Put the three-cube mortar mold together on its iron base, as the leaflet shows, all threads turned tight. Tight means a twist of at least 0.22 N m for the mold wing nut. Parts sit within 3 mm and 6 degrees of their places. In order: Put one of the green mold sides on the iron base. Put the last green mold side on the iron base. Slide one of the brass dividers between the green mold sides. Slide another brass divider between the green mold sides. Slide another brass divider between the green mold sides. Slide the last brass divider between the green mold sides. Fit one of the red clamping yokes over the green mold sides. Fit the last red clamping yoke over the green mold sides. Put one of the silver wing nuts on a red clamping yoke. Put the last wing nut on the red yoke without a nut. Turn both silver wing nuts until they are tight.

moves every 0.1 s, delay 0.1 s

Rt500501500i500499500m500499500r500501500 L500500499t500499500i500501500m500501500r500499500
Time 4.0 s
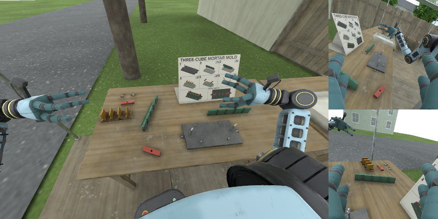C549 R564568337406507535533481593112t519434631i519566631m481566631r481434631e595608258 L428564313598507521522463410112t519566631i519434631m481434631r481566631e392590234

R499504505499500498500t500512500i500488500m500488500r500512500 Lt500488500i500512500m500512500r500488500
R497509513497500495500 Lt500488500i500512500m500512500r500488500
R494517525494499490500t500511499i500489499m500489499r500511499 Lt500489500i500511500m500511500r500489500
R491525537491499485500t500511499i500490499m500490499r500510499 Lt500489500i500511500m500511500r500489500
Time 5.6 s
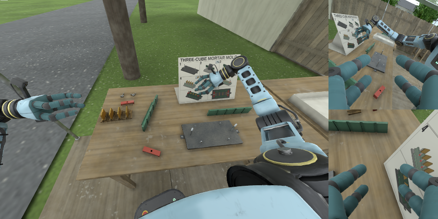C549 R553601384432572512517500599049t519467631i519533631m481533631r481467631e597578303 L428564313598507521522463410040t519528630i519472631m481472631r481528631e392590233

R498503505 Li500498500m500498500r500502500
hold
L501500499
hold
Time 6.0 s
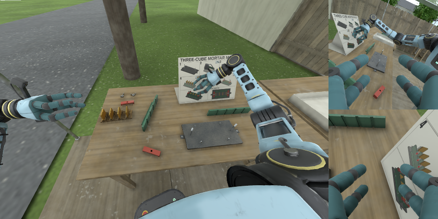C549 R553602386434574511517500598050t519467631i519533631m481533631r481467631e595577305 L428564313598507521522463410044t519530631i519470631m481470631r481530631e392590233

hold
hold
hold
R501500498 L501500498
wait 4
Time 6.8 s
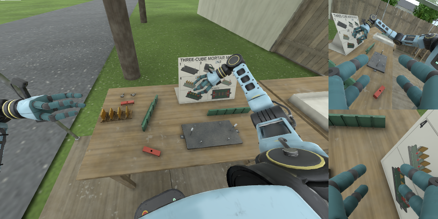C549 R553602385434574511518500598050t519467631i519533631m481533631r481467631e595578305 L429564313598507521522463410044t519530631i519470631m481470631r481530631e392590233

B498498501
B493493503
B487486507
B480478511
B473471515
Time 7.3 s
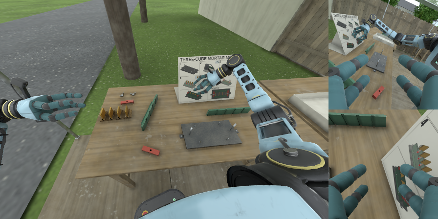C549 R553602385434575511518500598050t519467631i519533631m481533631r481467631e597577304 L429564312598507521522463410044t519530631i519470631m481470631r481530631e394590231

B467465518
B462460520
B458456522
B455452524
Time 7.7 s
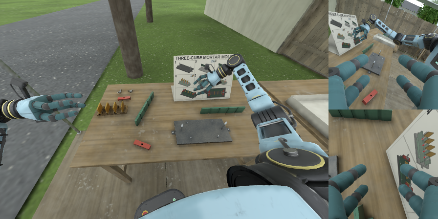C549 R553602385434574511518500598050t519467631i519533631m481533631r481467631e598577304 L429564312598507521522463410044t519530631i519470631m481470631r481530631e395590231

B453449526
B451447527
B450446527
B451447527
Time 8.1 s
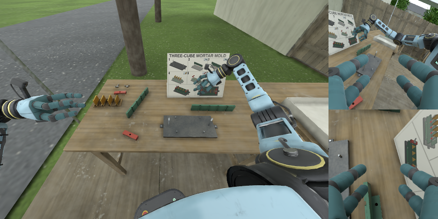C549 R553602385434574511518500598050t519467631i519533631m481533631r481467631e598578304 L429564313598507521522463410044t519530631i519470631m481470631r481530631e395590230

B452449526
B454451525
B458455523
B462459520
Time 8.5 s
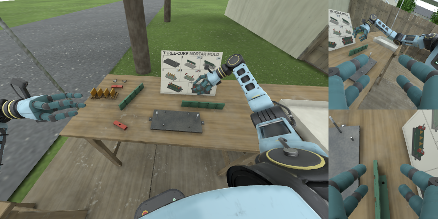C549 R553602385434574511517500598050t519467631i519533631m481533631r481467631e597578304 L429564313598507521522463410044t519530631i519470631m481470631r481530631e395590231

B467465518
L498501499 B472471515
R499499499 B479478512
B485485507
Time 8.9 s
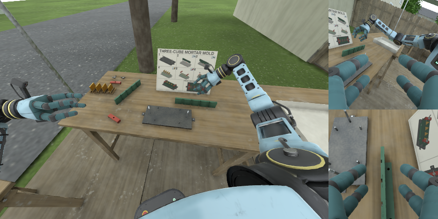C549 R553602385434574511518500598050t519467631i519533631m481533631r481467631e595578305 L428563313598507521522463410044t519530631i519470631m481470631r481530631e393590232

B493492504
hold
hold
hold
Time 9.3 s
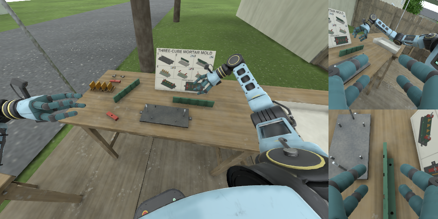C549 R553602385434574511518500598050t519467631i519533631m481533631r481467631e595577305 L428564313598507521522463410044t519530631i519470631m481470631r481530631e392590233

hold
hold
hold
hold
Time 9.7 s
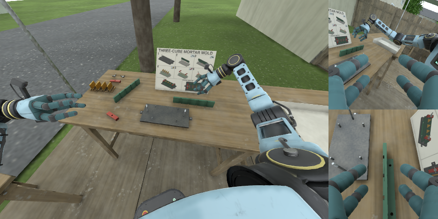C549 R553602385434574511518500598050t519467631i519533631m481533631r481467631e595577305 L429564312598507521522463410044t519530631i519470631m481470631r481530631e392590233

R500503499t500505500i500495500m500495500r500505500
R501507499
R501513499t500505500i500495500m500495500r500505500
R501520500t500505500i500495500m500495500r500505500
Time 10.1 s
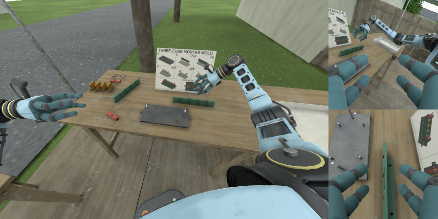C549 R553603385434574511518500598042t519471631i519529631m481529631r481471631e595578304 L429564312598507521522463410044t519530631i519470631m481470631r481530631e392590233

R501526501500501500500t500505500i500495500m500495500r500505500
R501531501t500505500i500495500m500495500r500505500
R501535500t500505500i500495500m500495500r500505500
R501537500501501500500t500505500i500495500m500495500r500505500
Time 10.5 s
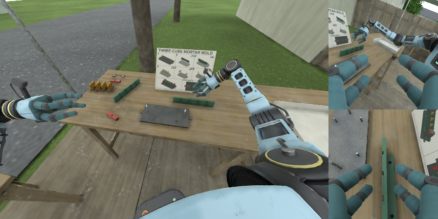C549 R553611386434574512518501598030t519477631i519524631m481524631r481476631e594581304 L429564312598507521522463410044t519530631i519470631m481470631r481530631e392590233

R501538500t500505500i500495500m500495500r500505500
R501537500t500505500i500495500m500495500r500505500
R501534499t500505500i500495500m500495500r500505500
R500530499t500505500i500495500m500495500r500505500
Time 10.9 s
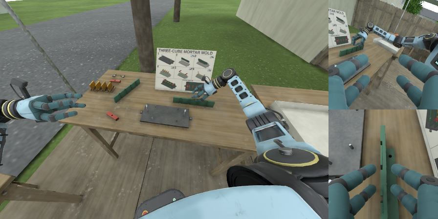C549 R553622386434574512519500598018t519484631i519518631m481518631r481482631e592584303 L429564312598507521522463410044t519530631i519470631m481470631r481530631e392590233

R500523499t500505500i500495500m500495500r500505500
R500517499t500505500i500495500m500495500r500505500
Rt500505500i500495500m500495500r500505500
Rt500500499i500499500m500499500r500505500
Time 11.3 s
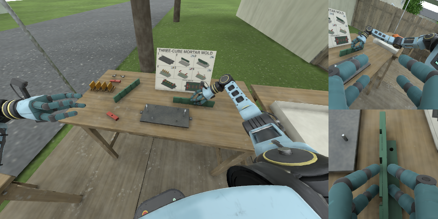C549 R554629386434574513519500598009t519488632i519513631m481513632r481487631e591586303 L429564312598507521522463410044t519530631i519470631m481470631r481530631e392590233

Rt500506497i500492497m500492497r500507497
Rt500514493i500480490m500480490r500518490
Rt500521489i500470482m500469482r500529482
Rt500522488i500468480m500468480r500530481
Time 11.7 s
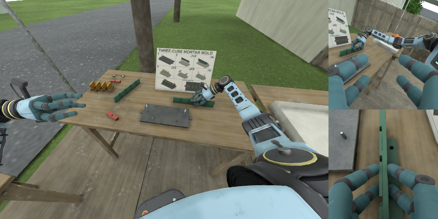C549 R554630386434574513519500598006t519490630i519511631m481511631r481490631e591586303 L429564312598507521522463410044t519530631i519470631m481470631r481530631e392590233

hold
R500499499t500521489
R496491497
R488482495
R472474488
R455469482
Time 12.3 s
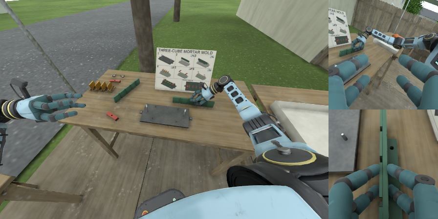C549 R550628385434574512519500598006t519490630i519512631m481511631r481490631e592586301 L428564312598507521522463410044t519530631i519470631m481470631r481530631e392590232

R441470475501499500500
R435470472
R432473471500498501500e496505499
R432475471e492506502
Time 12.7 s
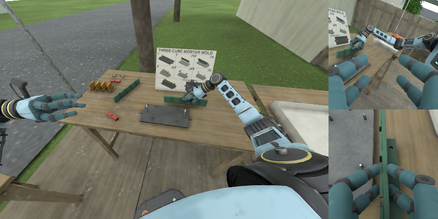C549 R532620378435575512518500598006t519490630i519512631m481511631r481490631e593588299 L429564312598507521522463410044t519530631i519470631m481470631r481530631e392590232

R432480470e487507504
R436485472e483509505
R448494478e484509504
R464502484501499501500e487508502
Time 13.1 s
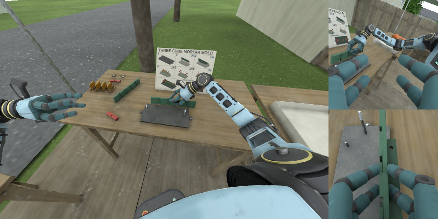C549 R512616370435575511517500598006t519490630i519512631m481511631r481490631e588591300 L429564312598507521522463410044t519530631i519470631m481470631r481530631e392590232

R480505490e492505501
Re496503500
hold
hold
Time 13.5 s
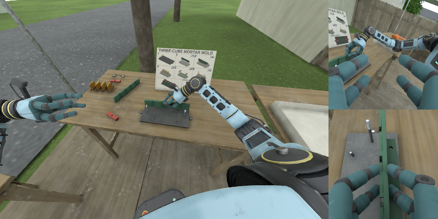C549 R507619368434575511517500599006t519490630i519512631m481511631r481490631e586593300 L429564312598507521522463410044t519530631i519470631m481470631r481530631e392590232

hold
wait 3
R501495498
hold
hold
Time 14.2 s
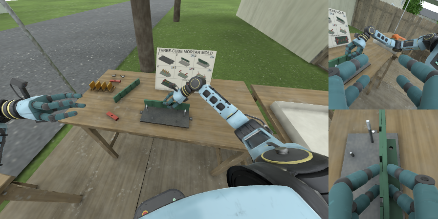C549 R507619368434574511517500599006t519490630i519512631m481511631r481490631e586593300 L429564312598507521522463410044t519530631i519470631m481470631r481530631e392590232

R501501497502502500500
R500507496503503500500
R501510496
R501510496502502500500
R501508497
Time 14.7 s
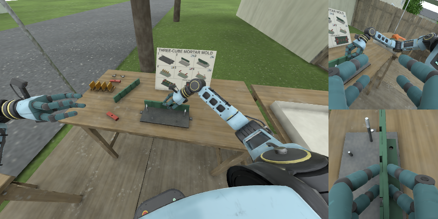C549 R506621367435574514519498598006t519490630i519512631m481511631r481490631e587594298 L429564312598507521522463410044t519530631i519470631m481470631r481530631e392590232

R501508497
R501509498
R502512499500501500500t500520490
R503510499
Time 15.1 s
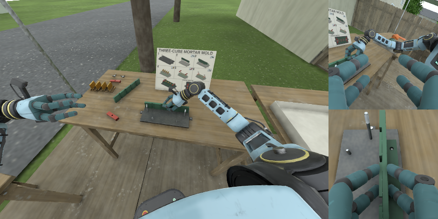C549 R506624367435574515520497598006t519489631i519511631m481511631r481490630e587595298 L429564312598507521522463410044t519530631i519470631m481470631r481530631e392590233

hold
Ri500471482
hold
hold
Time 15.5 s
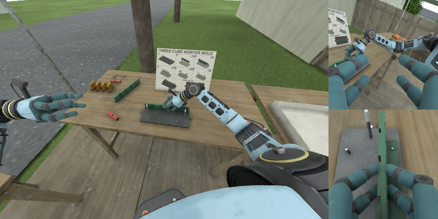C549 R506625368435574516520496598006t519488631i519509630m481511630r481490630e587595298 L429564313598507521522463410044t519530631i519470631m481470631r481530631e392590234

R503502500
R504497500
R504493500
R504488500
R504485499t500523488m500470482
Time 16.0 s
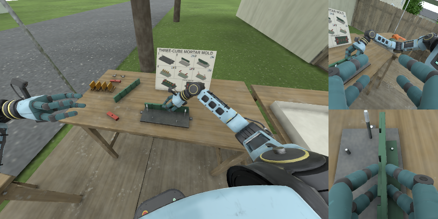C549 R506624367435575515520497598006t519488631i519510631m481511630r481489631e588595298 L429564312598507521522463410044t519530631i519470631m481470631r481530631e392590233

R504482498
R503484497
hold
Ri500470480m500469480r500530481
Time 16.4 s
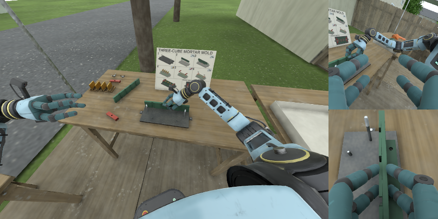C549 R506620367435574516520497598006t518489631i519511631m481511631r481489630e588594298 L429564312598507521522463410044t519530631i519470631m481470631r481530631e392590233

hold
hold
hold
hold
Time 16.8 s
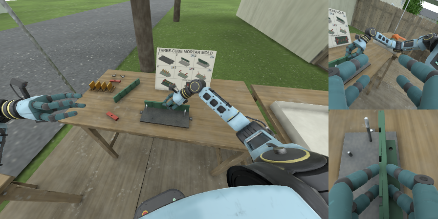C549 R506620367435574515520498598006t518489631i519511631m481511631r481489630e588594298 L429564312598507521522463410044t519530631i519470631m481470631r481530631e392590232

hold
R501500500500499502500
R501504502500498504500
R501507502
R501509501
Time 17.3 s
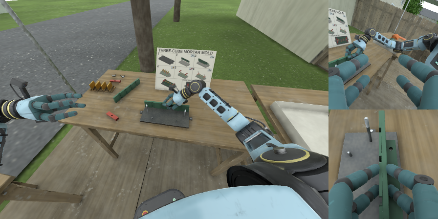C549 R506622368432572514519499598006t518489631i519511631m481511631r481489630e587594298 L429564312598507521522463410044t519530631i519470631m481470631r481530631e392590232

R501511499
R501512498
hold
R501504499
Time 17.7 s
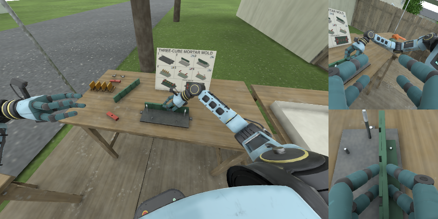C549 R506626368432572514519499598006t518489631i519511631m481511631r481489630e586596297 L429564312598507521522463410044t519530631i519470631m481470631r481530631e392590232

R501499498
hold
hold
R501496499
hold
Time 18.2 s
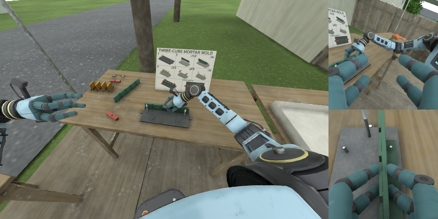C549 R506626368432572514519499598006t518489631i519511631m481511631r481489630e586596297 L429564312598507521522463410044t519530631i519470631m481470631r481530631e392590232

hold
hold
R501496498
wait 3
Rt500520489i500470481m500471482r500529483
R500499499500500500500t500510495i500485492m500485493r500515493
Rt500499500i500501500m500501500r500499500
Rt500498500i500502500m500502500r500498500
Rt500496500i500504500m500504500r500496500
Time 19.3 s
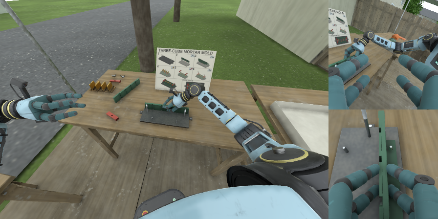C549 R506626368432572514519499598009t518488631i519513631m481513631r481488631e586596298 L429564312598507521522463410044t519530631i519470631m481470631r481530631e392590233

Rt500489500i500511500m500511500r500489500
Rt500479500i500521500m500521500r500479500
Rt500484500i500517500m500516500r500483500
R501501498
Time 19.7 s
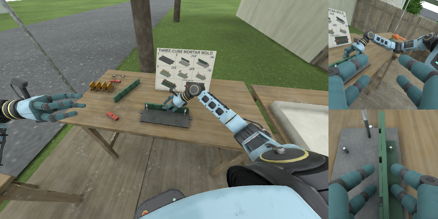C549 R506626368432572514519499598039t518472631i519527632m481527632r481474631e586596298 L429564312598507521522463410044t519530631i519470631m481470631r481530631e392590233

hold
hold
R500493499
R500483499
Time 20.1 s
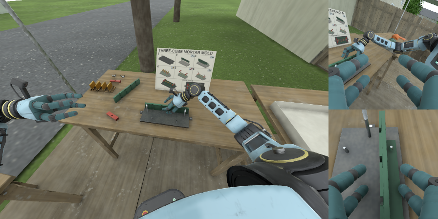C549 R506626368432572514519499598050t518467631i519533631m481533631r481467631e586596298 L429564312598507521522463410044t519530631i519470631m481470631r481530631e392590233

R497472501500504500500
R493464504500512501500
R487467507500523501500
R482477511500532501500
